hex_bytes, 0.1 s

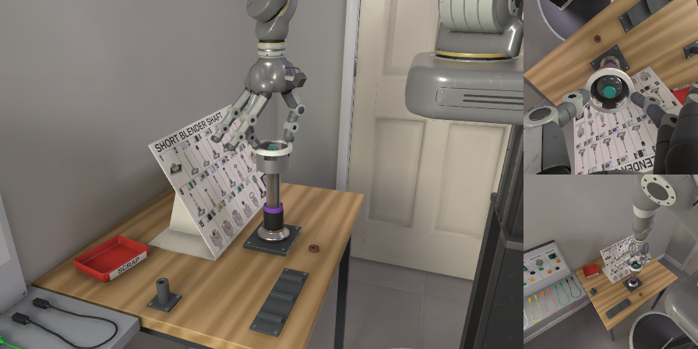R 20 275 904, 0 100 0, -84 0 -54, 67, tips 0 -47 176, 30 123 159, 0 44 178, -30 124 157. Base. Camera 1326, -1 38 93, 100 1 0

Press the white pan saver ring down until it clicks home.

80080082A8008008008E2800800800800800800800800800800800800800800800
